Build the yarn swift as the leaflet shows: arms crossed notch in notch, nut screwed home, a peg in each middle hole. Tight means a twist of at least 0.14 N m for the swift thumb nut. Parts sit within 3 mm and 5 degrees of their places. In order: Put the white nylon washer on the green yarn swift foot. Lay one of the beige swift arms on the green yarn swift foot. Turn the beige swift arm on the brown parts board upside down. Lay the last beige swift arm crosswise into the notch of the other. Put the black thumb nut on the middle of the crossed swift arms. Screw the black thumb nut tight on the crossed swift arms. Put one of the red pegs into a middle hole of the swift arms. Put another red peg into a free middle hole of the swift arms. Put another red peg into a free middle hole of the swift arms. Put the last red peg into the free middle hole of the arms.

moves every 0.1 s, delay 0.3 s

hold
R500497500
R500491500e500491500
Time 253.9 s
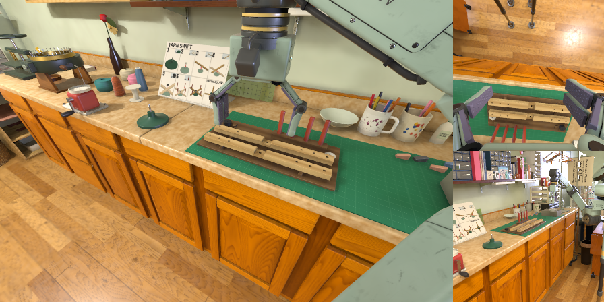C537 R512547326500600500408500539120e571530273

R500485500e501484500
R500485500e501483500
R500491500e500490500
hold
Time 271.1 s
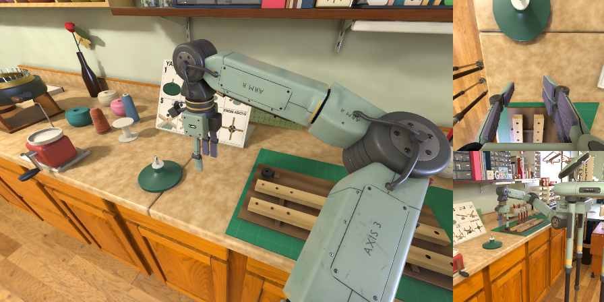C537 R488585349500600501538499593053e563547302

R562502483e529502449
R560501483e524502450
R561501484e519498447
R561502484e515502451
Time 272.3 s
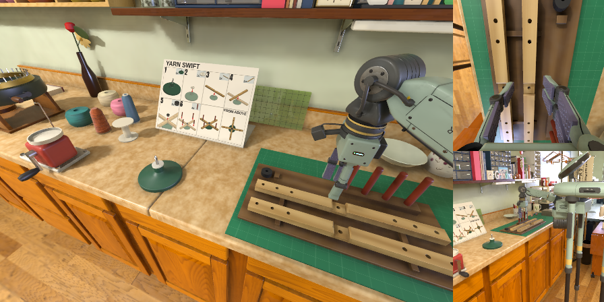C537 R566588326499600500538500593053e590553243

R500505500
hold
hold
hold
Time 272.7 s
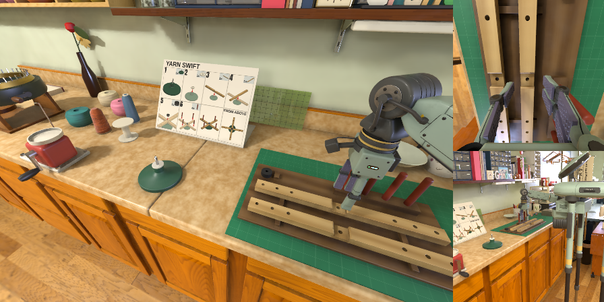C537 R573594324500600500538500593054e591555239

hold
R499505500
R499510499
R499516499
R500519499
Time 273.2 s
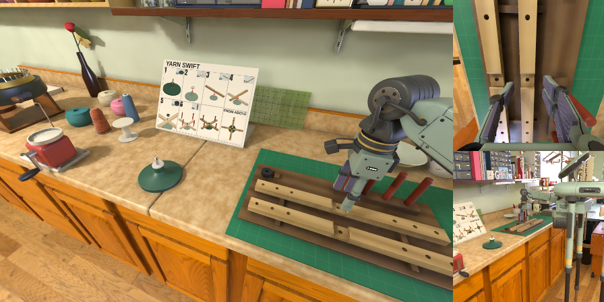C537 R573594324500600500538500593053e591555239

R500517500
R500512500
R499508500
R500504500
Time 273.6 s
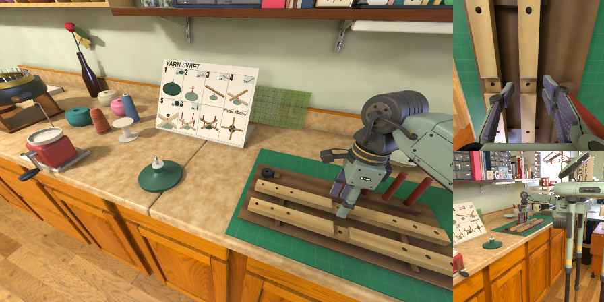C537 R572601324500600500538500593053e592558238

hold
R500500500
R500500500500500500470
hold
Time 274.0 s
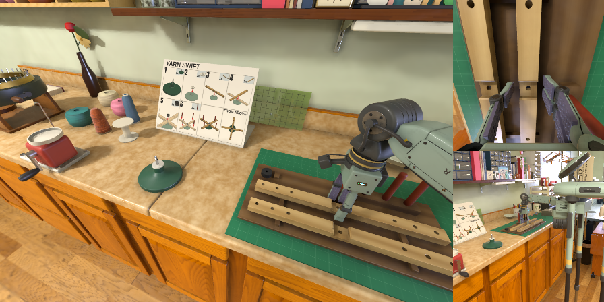C537 R573604324500600500538500593054e592560238

hold
hold
hold
hold
hold
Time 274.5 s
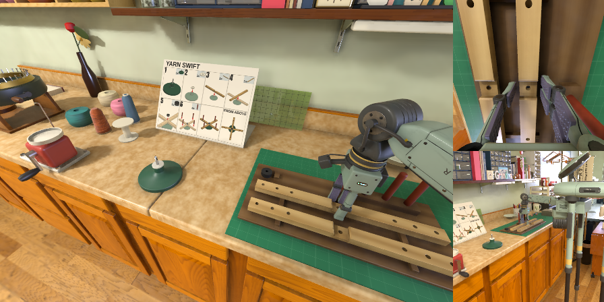C537 R573604324500600500538500593042e592560238

hold
hold
hold
hold
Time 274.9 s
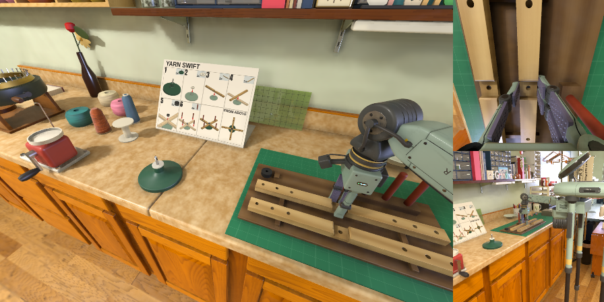C537 R573604324500600500538500593032e592560238

hold
R500493500
R498485500
R492476502
R483472505
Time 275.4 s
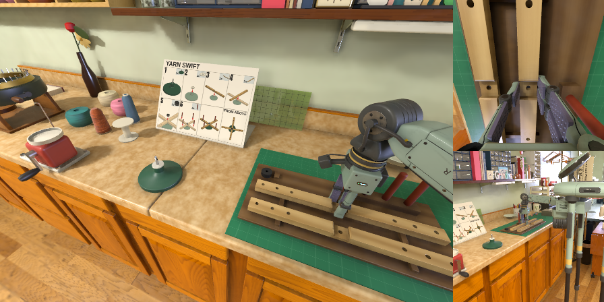C537 R573604324500600500538500593032e592560238

R467474509
R453482513
R444486516
R442488516
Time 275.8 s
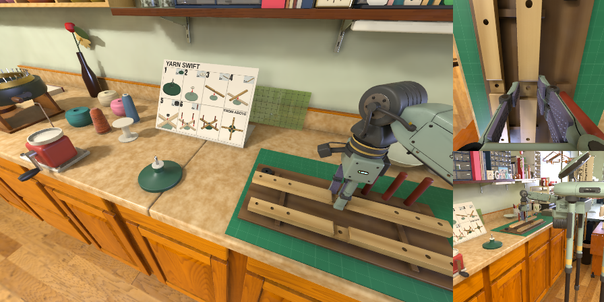C537 R569595325500600500538500593032e591555240

R441489516501500501500
R439489517e486492545
R438490517e483494549
R440492517e480497551
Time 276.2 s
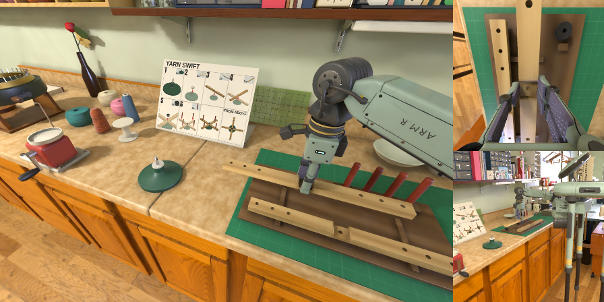C537 R546588332501600500538500593032e587547254

R439494517e476500553
R439497518e471499551
R441499517e468504551
R439499517e463502549
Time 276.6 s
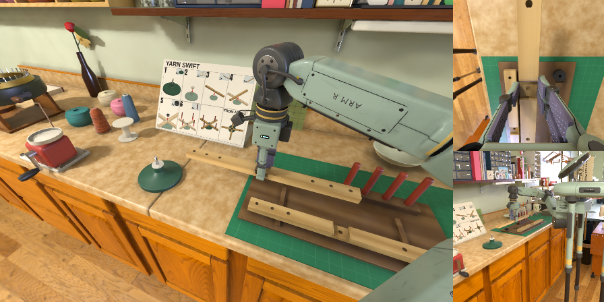C537 R520584339501600500538500592032e579543274

R440500517e459497541
R440499517e456505542
R439500518e452508541
R440501518
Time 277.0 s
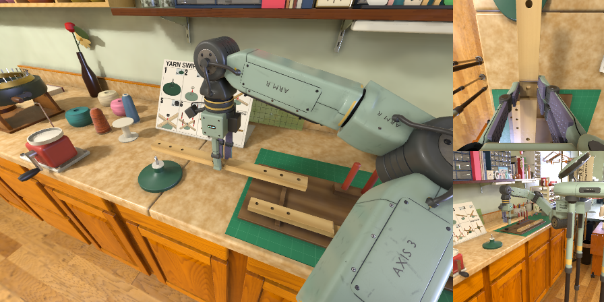C537 R493584347500600500538500593032e565543297

R441500517
R445500516
R459503513
R472504509
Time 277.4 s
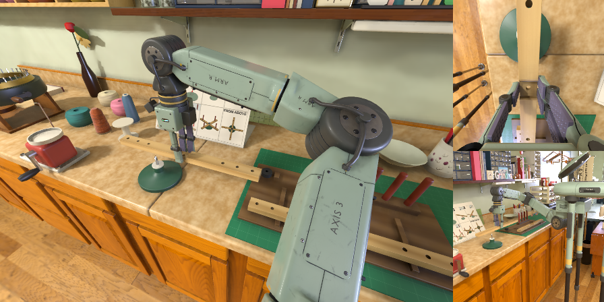C537 R466584355500600499538500593032e544544314

R487504505
R497503502
hold
R501500501
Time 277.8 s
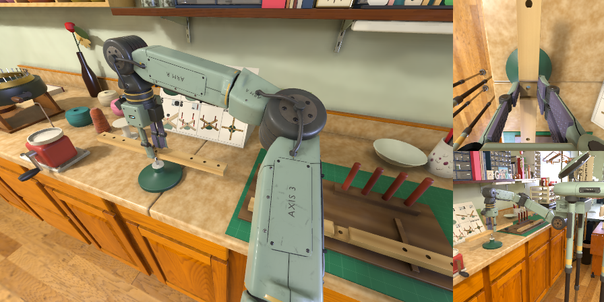C537 R447585360500600500538500593032e526544321

hold
hold
hold
R500500500
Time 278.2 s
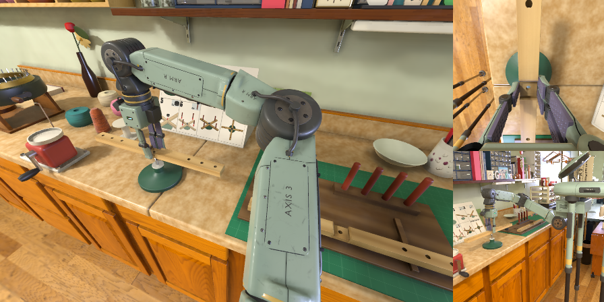C537 R446585361500600500538500593032e525544322

R500502500
R500505500
R500505501
R500504501
R500505500
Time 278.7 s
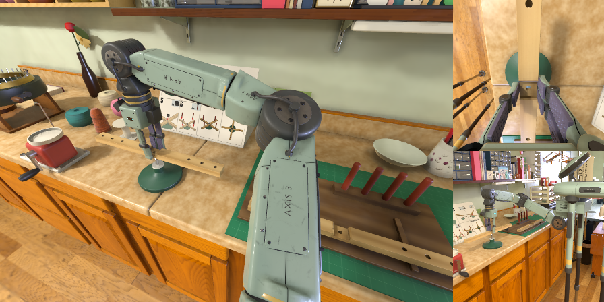C537 R446586361500600500538500593032e525545322

R500505500
R500505500
R500505500
R500505500
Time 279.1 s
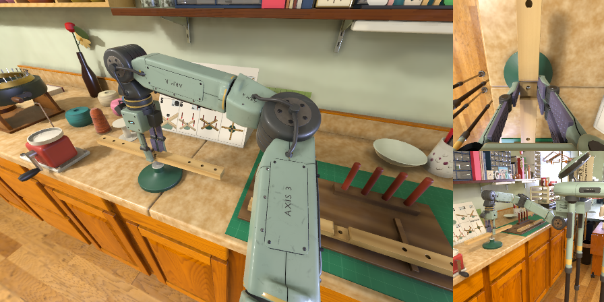C537 R446589361500600500538500593032e526546322

R500504500
R500504500
R500505500
R500505500
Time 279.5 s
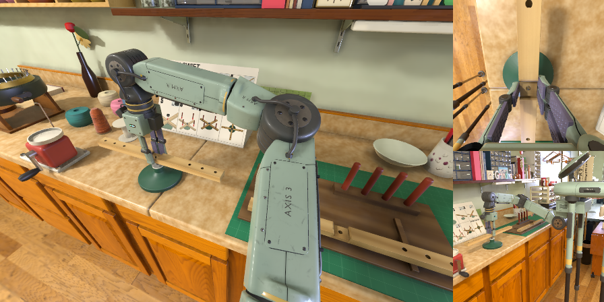C537 R446591361500600500538500593032e526547323

R500505500
R500505500
R500505500
R500504500
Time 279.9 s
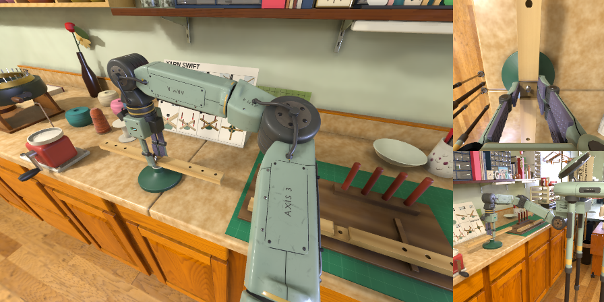C537 R446593361500600500538500593032e526548323

R500503500
hold
hold
R500501500500500500514
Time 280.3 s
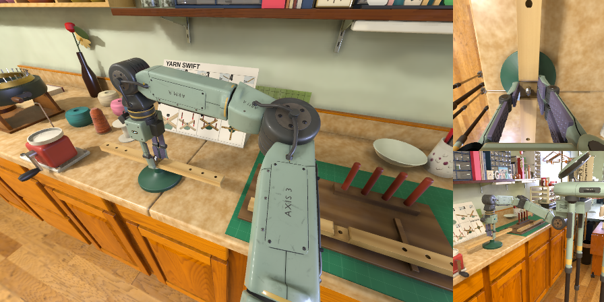C537 R446596361500600500538500593032e527549323

hold
hold
hold
hold
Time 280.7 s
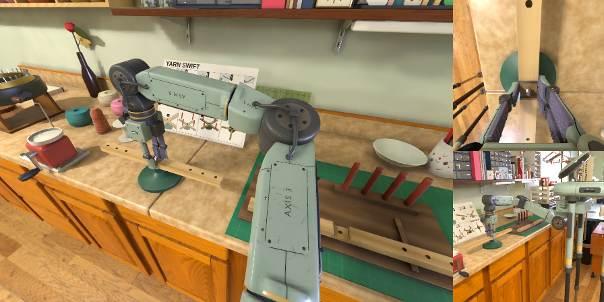C537 R446596361500600500538500593034e527549323

hold
R500498500
R500492500
R501485499500500500508
R506477497
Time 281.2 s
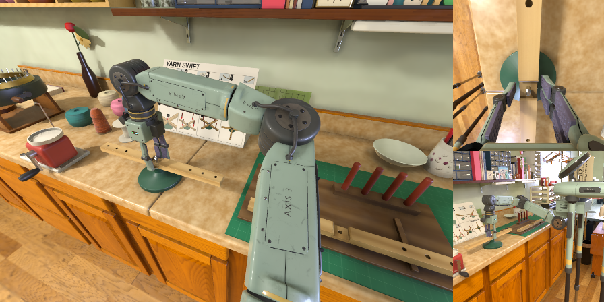C537 R446596361500600500538500593046e527549323

R514473494
R529479488
R543488482
R552496478
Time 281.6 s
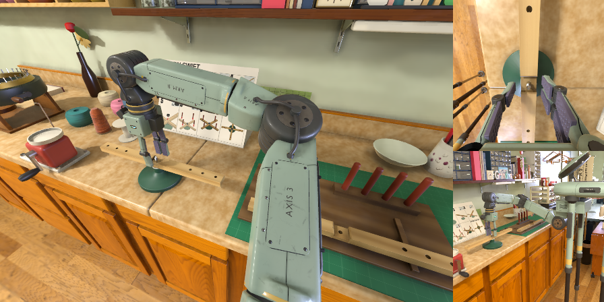C537 R447590361500600501538500593052e527546322

R557500476
R560501474
R560501474498500499500
R559501475
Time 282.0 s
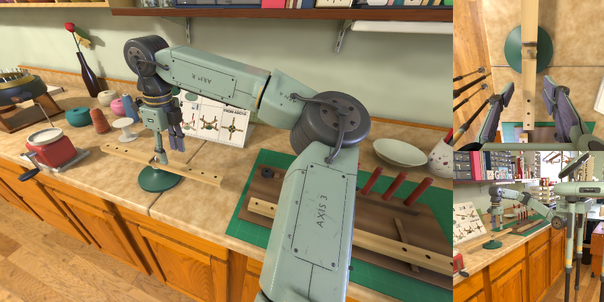C537 R463584353500600501538499593054e543543314

R559501475
R559501475e542518459
R560501474e539517454
R560501474e534505443
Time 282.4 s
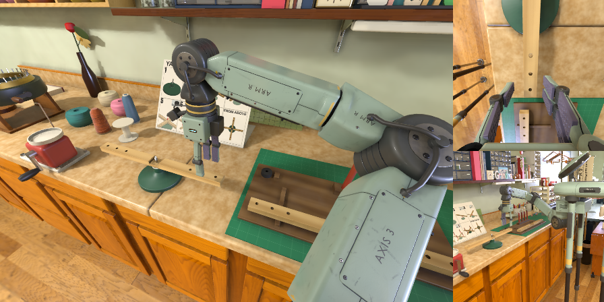C537 R489584342500600501538499593054e565546299

R560501475e528496435
R560501475e522499435
R558501475e516502437
R559501474e511503437
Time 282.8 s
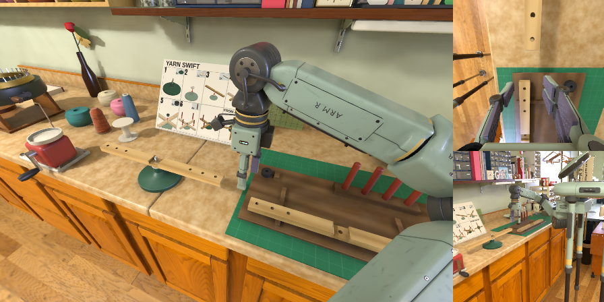C537 R515584331500600501538500593054e582552277

R559501474e504498437
R560501475e499497440
R558501475e495498446
R557501476e493500453
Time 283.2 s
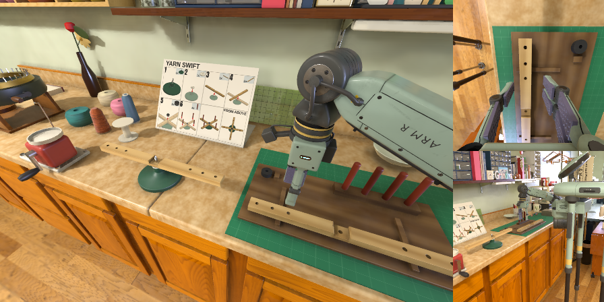C537 R540584319500600500538500593054e590552249

R560500475e490497457
R560500475e492502464
R558501475e489497468
R557502476e490498475
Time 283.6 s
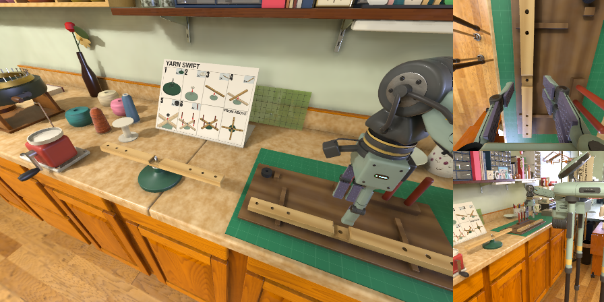C537 R566585308500600500538500593054e588552225

R555503477e495505482
R544510482e498507488
R530515488e495497490
R516516494e495496492
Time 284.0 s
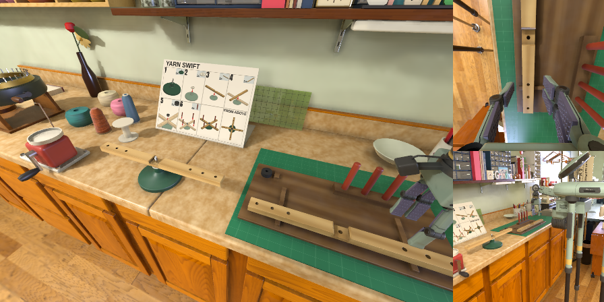C537 R591585297500600500538500593054e584552211

R505513499e498500496
R500509501
hold
R500500500
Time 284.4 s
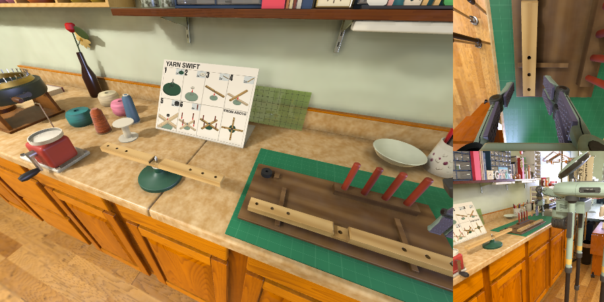C537 R605590291500600500538500593054e582553207

hold
hold
hold
R500505500
